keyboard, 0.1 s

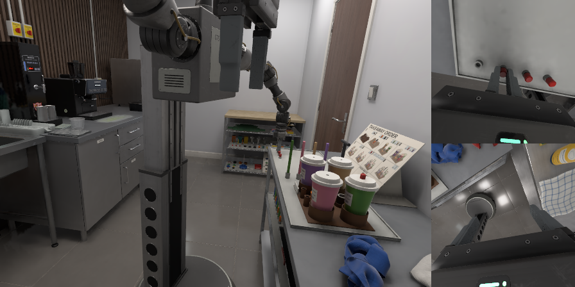R 39 2 321, 0 100 0, -40 0 -92, 110. L 432 427 1466, 0 100 0, -15 0 -99, 14. Base. Camera 463, 1 27 96, 100 -5 0

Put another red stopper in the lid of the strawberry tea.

L> r13 s5 x10
